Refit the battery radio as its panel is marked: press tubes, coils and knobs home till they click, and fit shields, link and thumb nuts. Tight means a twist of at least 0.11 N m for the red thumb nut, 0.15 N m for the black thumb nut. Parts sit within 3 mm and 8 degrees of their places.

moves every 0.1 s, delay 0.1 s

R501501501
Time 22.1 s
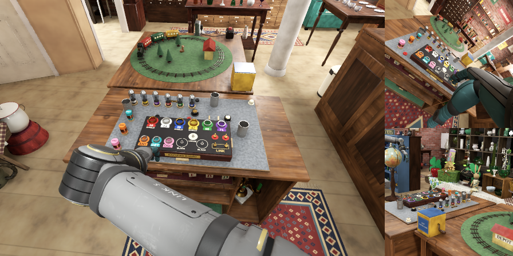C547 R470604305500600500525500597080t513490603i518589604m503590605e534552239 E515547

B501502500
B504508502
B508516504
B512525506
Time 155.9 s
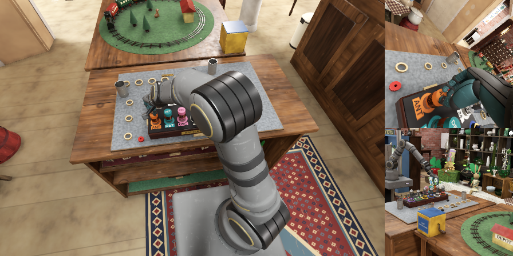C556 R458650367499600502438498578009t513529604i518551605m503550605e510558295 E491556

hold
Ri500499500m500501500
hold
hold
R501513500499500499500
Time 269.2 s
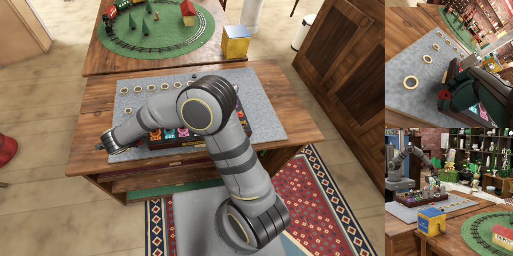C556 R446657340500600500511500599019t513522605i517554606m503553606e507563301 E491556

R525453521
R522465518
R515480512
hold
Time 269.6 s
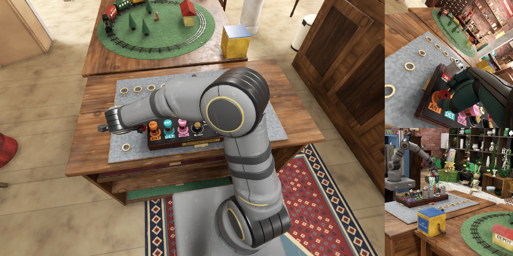C556 R453644346500600500511500599019t513522605i517554606m503553606e515557296 E491556

hold
hold
hold
B500497500
B500488500
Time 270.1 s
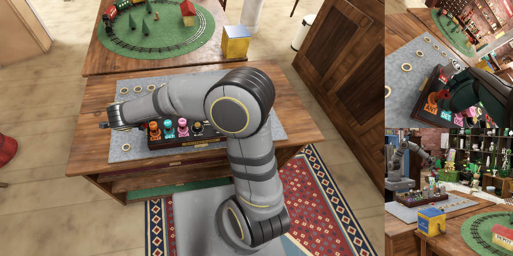C556 R454643346501600500511500599019t513522605i517554606m503553606e516557295 E491556

B500475500
B500461500
R503501501500500501500 B500450500
B500441500
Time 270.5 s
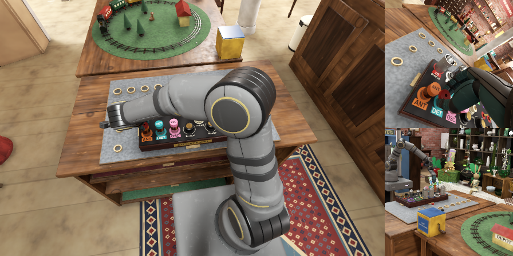C556 R454643346500600500511500599019t513522605i517554606m503553606e517556295 E491556

B500436500
B500434500
R500501500 B500436500
B500440500
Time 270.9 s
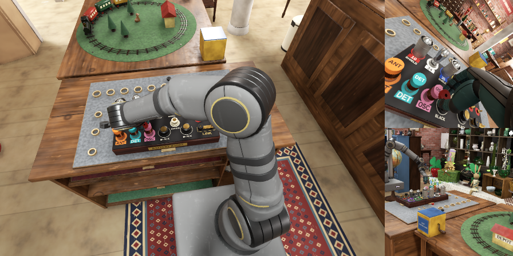C556 R453643346500600500511500599019t513522605i517554606m503553606e516557295 E491556

Rt499510497i500493498m501496498 B500448501
B500458501
B500470500
B500483500
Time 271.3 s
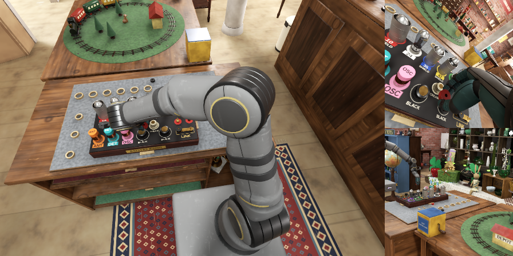C556 R453643346500600500511500599019t512522604i518553605m503553605e515557295 E491556

hold
hold
hold
Rt502510498
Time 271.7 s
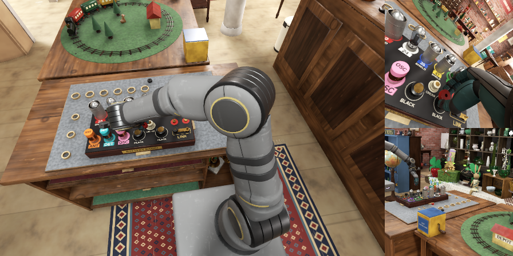C556 R453643346500600500511500599019t512522604i518553605m503553605e516557295 E491556

hold
hold
hold
R513507510
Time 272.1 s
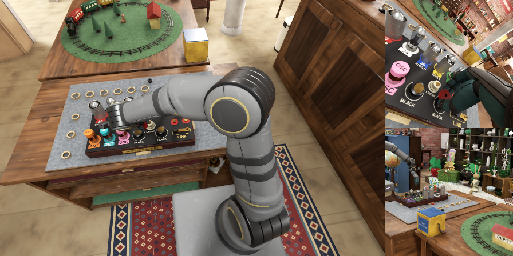C556 R453643346500600500511500599019t513522604i518553605m503553605e516557295 E491556

R525513521
R537519531
R541521535
R544522537
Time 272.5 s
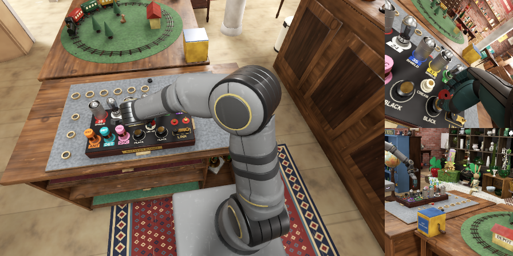C556 R463648354500600500511500599019t513522604i518553605m503553605e519557297 E491556

R543522536
R540520532
R533517527
R522512517
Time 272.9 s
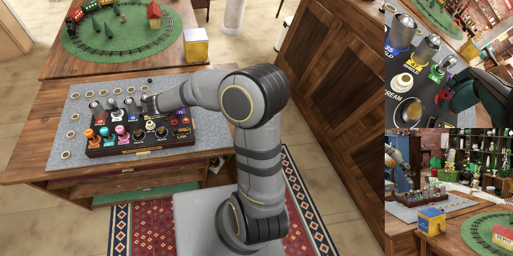C556 R476654365500600499511501599019t513522604i518553605m503553605e523558301 E491556

R511506509
R504503503501501500500
hold
hold
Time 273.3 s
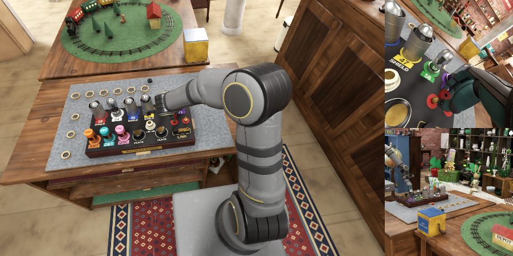C556 R478655367500600500512500599019t513522604i518553605m503553605e523559302 E491556

R500502500500500500500
R500503500t501512497i499493498
R500505499499500501500i499492498
R501508499
R501511499499500501500
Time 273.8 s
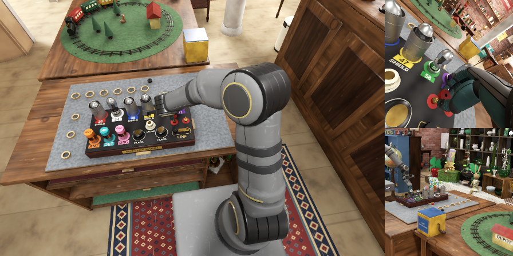C556 R478656367500600500512500599019t513522604i518553606m503553605e523559302 E491556

R501513500
R500513500
R500512500
R500510500
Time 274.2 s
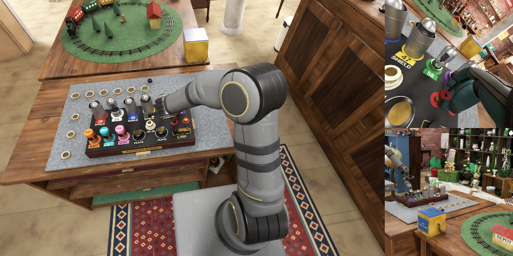C556 R478660367499600499512501599019t513522604i517553606m503553605e522560304 E491556

R501507500500505500500
R501504500500515500500
R501502501500529500500
R501502501500544501500
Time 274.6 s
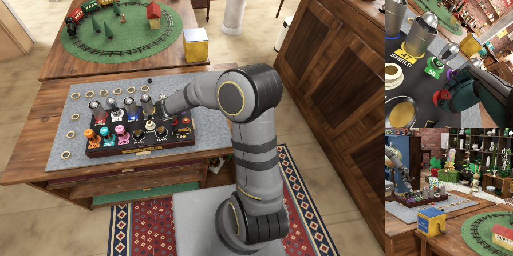C556 R478661367499600499520501598019t513522604i518553606m503553605e520562306 E491556

R502502501500554501500
R502502500500560500500
R502502500499562500500
R501502499499563500500
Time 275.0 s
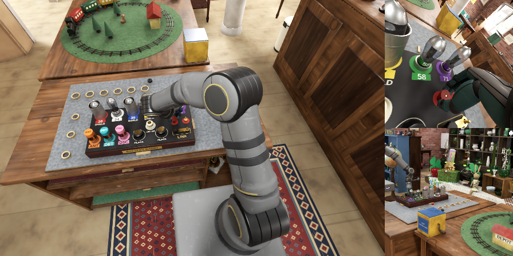C556 R479661367498600501572501570019t512521604i517553606m503553605e513570311 E491556

R501502499499563500500
R501502499500563500500
R501502499500563500500
R501502499500563500500
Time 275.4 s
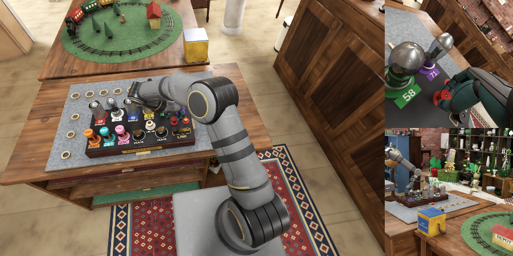C556 R479661367498600502600502506019t512522604i517553606m503553605e506582317 E491556

R501502499499558500500
R501502499499548500500
R500502500499534500500
R500502500500519500500
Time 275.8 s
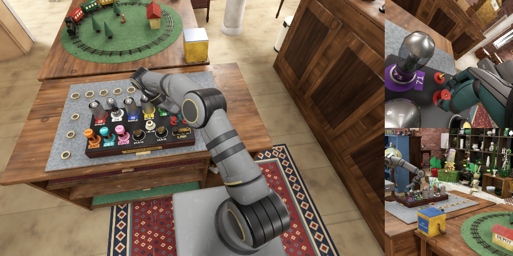C556 R479661367500600502585501447019t512522604i518553606m503553605e505593322 E491556

hold
hold
hold
Ri500492497m500497499
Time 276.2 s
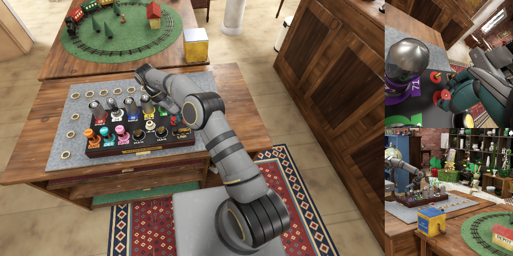C556 R479661367500600502578501437018t513522604i518553605m503553605e505595322 E491556

hold
Re497497497
hold
Rt501509498i499494498e493496495
Rt500504500i500498500m500499500
R500501501500499500500t500499500i500501500m500501500
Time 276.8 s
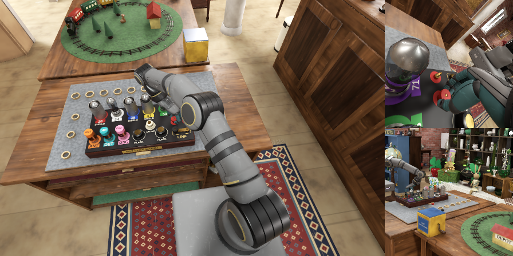C556 R479661367500600502578501438019t513522604i518553605m503553605e503594321 E491556

Rt500499500i500501500m500501500
R500502501500497500500t500498500i500501500m500502500
R500502501500489500500t500497500i500502500m500502500
R500501501500477500500t500495500i500506500m500506500
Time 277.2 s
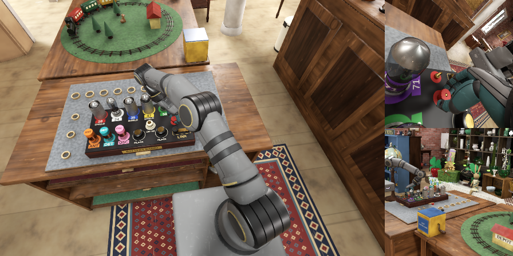C556 R479662367500600502579501439023t513520605i518556606m503555605e502594321 E491556

R500501501500461500500t500497500i500507500m500506500
R501500500500446500500i499505500
R501500500500437500500i499501500e506452477
R500500500500432500500
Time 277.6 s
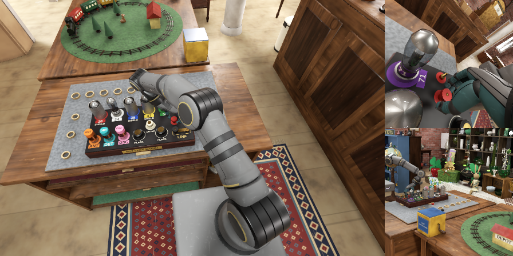C556 R479662367499600501598501479032t512517605i518562606m503561605e503583316 E491556

R500500500500431500500
R500501500500431499500
R500501499500431499500
R500501499500431499500
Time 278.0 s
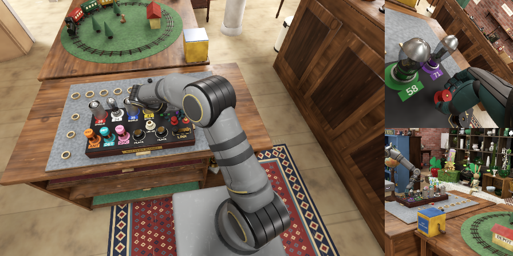C556 R478662368499600501584501554032t512516605i517561606m503562605e509569309 E491556

R500501498500431500500
R500501498500431500500
R500502498500431500500
R501502498499432500500
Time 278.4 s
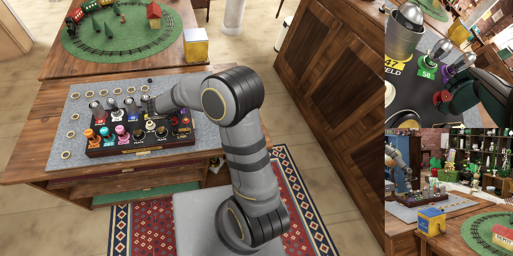C556 R478661367499600500521500598032t512516605i517561606m503562605e518560302 E491556

R501502498499443500500
R501501499500456500500
R501502500500466501500e501497496
R501502500500471501500e490498494
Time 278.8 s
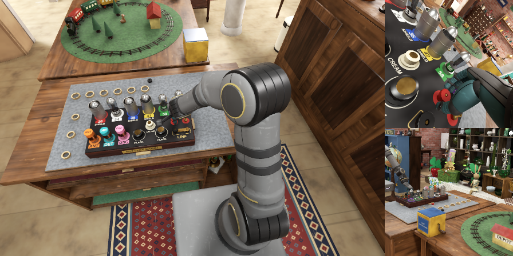C556 R478661367501600499459501591032t512516605i517561606m503562605e523558301 E491556

R500502500500472501500
R501502499500463500500
R501503499500450500500
R502503499500439500500
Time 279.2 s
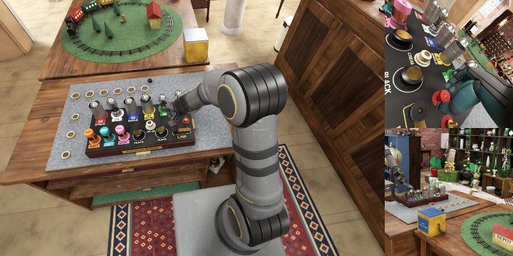C556 R478661367500600500429500570032t512516605i517561606m503562605e521559302 E491556

R502503499499433500500
R503502499499431500500
R503501499499431500500t500503500i500497500m500498500
R503501499499431500500t500506500i500494500m500495500
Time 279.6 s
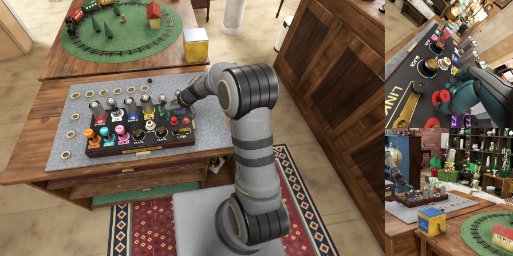C556 R478662367500600500400500503032t512517605i517561606m503562605e522568312 E491556

R502501499499432500500i500494500m500495500
R502502499499440500500t500505500i500493500m500495500
R502501500500452500500t500499500i500493500m500494500
R501501500500477500500t500499500i500498500m500495500
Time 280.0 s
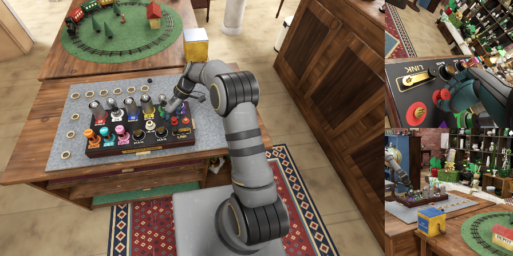C556 R478662366500600500424500435022t513521605i517555606m503556605e519581321 E491556

R501501500500504500500i500499499
R501501500500532500500t500506499i500493498m500499499e508476487
R501501500500552500500t500510498i500490498m500498499
R501501501500564500500t501513497i500489497m500497498
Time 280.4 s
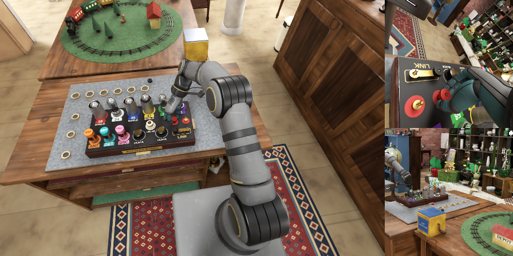C556 R478662366500600500422500438020t512521605i518554606m503553606e520577319 E491556

R501500501500569501500t502511498i499491498
R501500501500570501500t503512497i499491497
R501500500500570500500
R501501500500570500500
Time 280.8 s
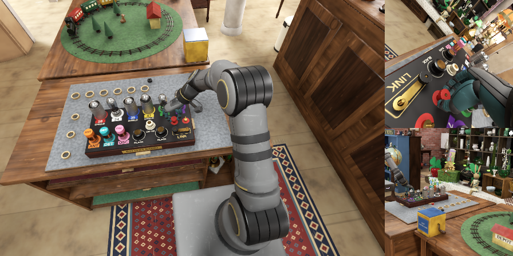C556 R478662367500600500400500510019t512521605i518553606m503552605e523564309 E491556

R501501501500569500500
R501501501500565500500
R501501500500559500500e503490488
R501501500500554500500
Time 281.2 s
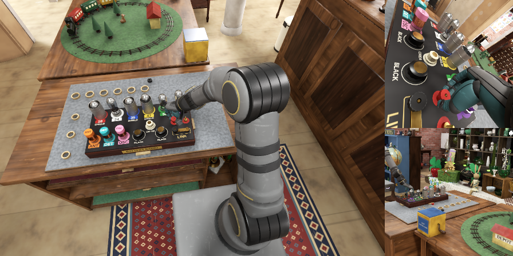C556 R478662367500600500435500576019t512521605i518552606m503552605e523559302 E491556

R501501500500557500500
R501501500501562500500t503511498i499493498m501500500e484505502
R501501500500566499500t503510498
R501501500500568499500t503511497
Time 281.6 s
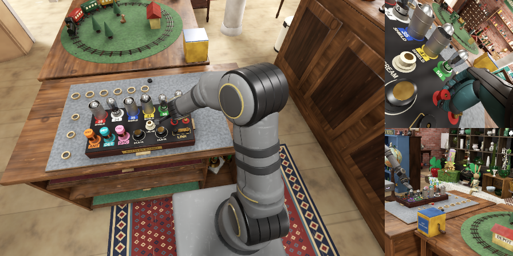C556 R478662367499600500496500600019t512521605i518552606m503552605e520560303 E491556

R500501500500569500500t504513497i499492497m500499500
R500501500500570500500i499491497m500498500
R500501500500570500500
R500501500499570500500
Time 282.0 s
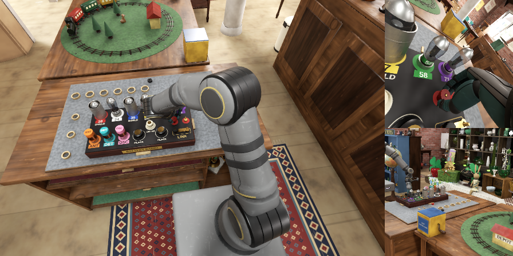C556 R479662367499600500567500574019t512521605i518553606m504553605e511568309 E491556

R500502500499569500500m500498499
R500502500500569500500
R500502501500569500500
R500501501500568500500t502509498i500492498
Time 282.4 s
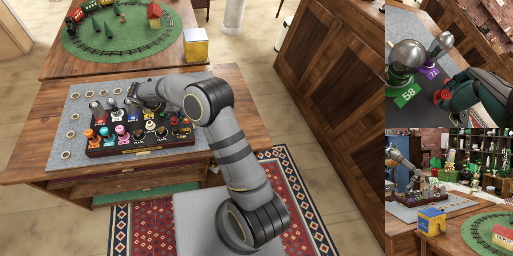C556 R479662367500600500600500504018t513522605i518553606m503553605e504583316 E491556

R500501501500559500500t501503499i500497499m500499500
R500501501500546500500t500499500i499500500m500501500
R501502501500529500500t500498500i499501500m500501500
Rt500498500i500501500m500502500
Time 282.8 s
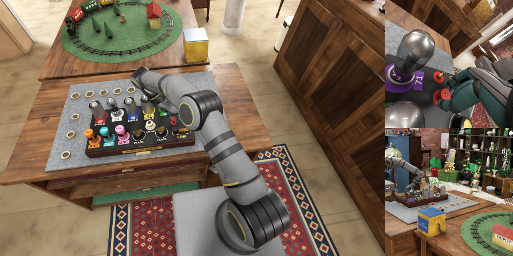C556 R479662367500600500583500444021t513521604i518555606m503554605e503595321 E491556

Rt500497500i500502500m500502500
Rt500495500i500507499m500506500
Rt500496500i500508499m500506500
Rt500499500i500505499
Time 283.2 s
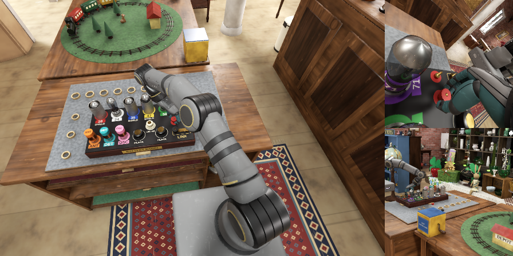C556 R479662367500600500578500437029t512517604i518559606m503558605e503596322 E491556

Ri500501500
hold
R500500501500499500500
R500500501500493500500
R500500500500483500500
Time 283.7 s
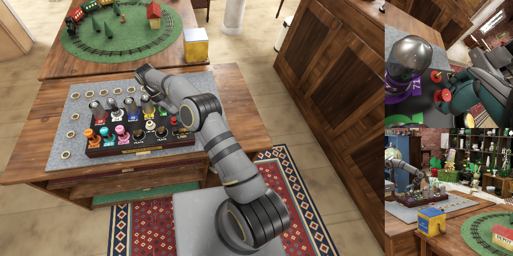C556 R479662367500600500578500438032t512517604i518562606m503561605e503596322 E491556

R501500500500467500500
R501501500500451500500
R500501501500439500500
R500500500500433500500
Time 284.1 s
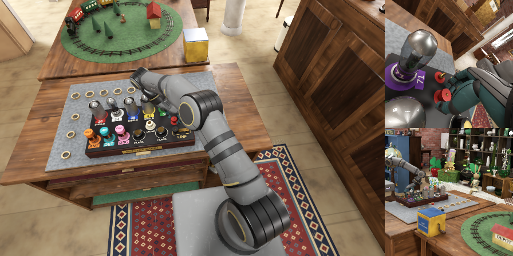C556 R479662367500600500596500472032t512517604i518562606m503561605e504586318 E491556

R500500500500431500500
R500500499500431500500
R500501499500431500500
R500501499500431500500
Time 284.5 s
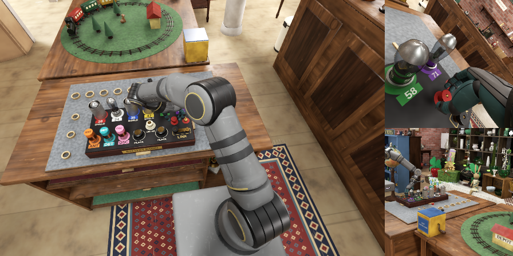C556 R478662367500600501588500547032t512517604i518562606m503561605e510572311 E491556

R500501499500431500500
R500501498500431500500
R500502498499431500500
R501502498499431500500
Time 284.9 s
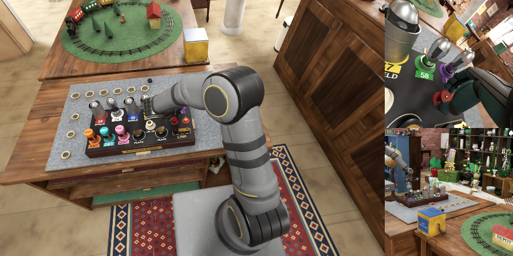C556 R478661368500600501529500596032t512517604i518562606m503561605e519562305 E491556

R501502498500437500500
R501501498500447500500
R501502498500457500500
R500502500500464501500e496497496
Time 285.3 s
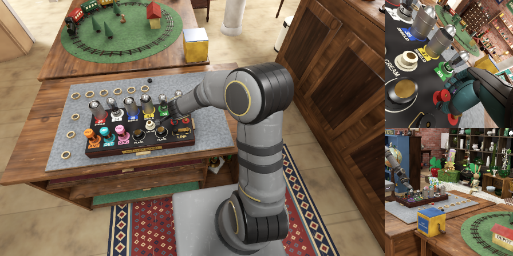C556 R478661367501600500461500592032t512517604i518562606m503561605e526559303 E491556

R501502501500461501500
R500502500500451501500
R502503498499440500500
R503503498499434500500
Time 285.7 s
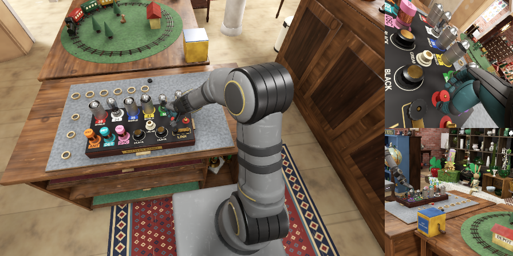C556 R478662367500600501423499563032t512517604i518562606m503561605e524560305 E491556

R503502498499432499500
R503502499499431500500
R503502499499431500500t500505500i500494500m500495500
R503502499499431500500
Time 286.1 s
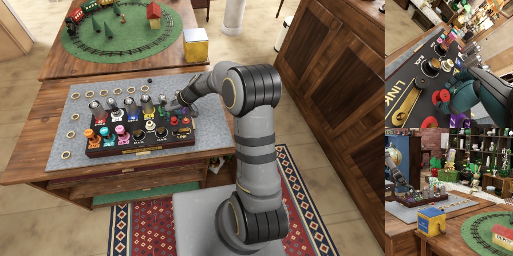C556 R478662367500600501400500491032t512517604i518562606m503561605e524570315 E491556

R502501499500436500500t500505500i500494500m500494500
R502501500500446500500t500505500i500494500m500494500
R501501500500466500500t500499500i500494500m500494500
R501501500499493499500i500498500m500497500
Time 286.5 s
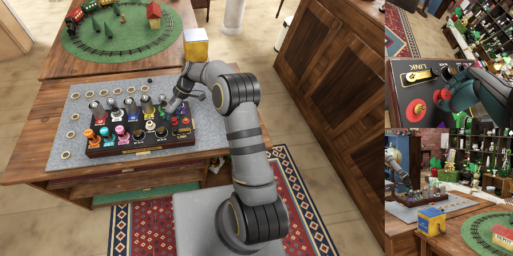C556 R478662366500600501429500429021t513522605i518556606m503554606e520582322 E491556

R501501500500521499500t500505499i500495498m500499499
R501501500500545500500t501511498i500493498m500499499
R501501500500560500500t501513497i500491497m500497498
R501500500500568501500m500496498
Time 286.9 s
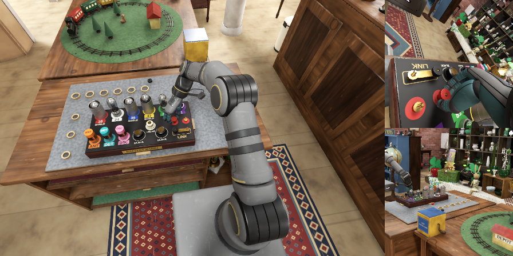C556 R478662366500600501416501446019t512522605i518554606m503553605e523575319 E491556

R500500500500570500500t502512497i499491497m501495498e508458465
R500500500500570500500t503512497m501496499
R500500500500570500500
R501500500500570501500
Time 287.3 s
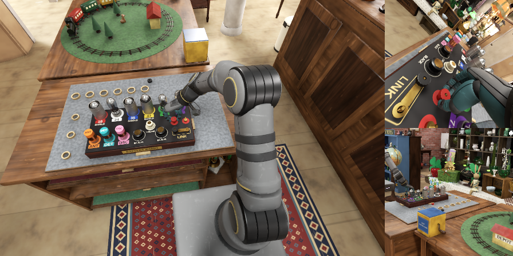C556 R478662367500600500402500521019t511521605i518553605m504552605e525563308 E491556

R501501500500570501500
R501501500500570500500
R501501500500570500500
R500501500500570500500
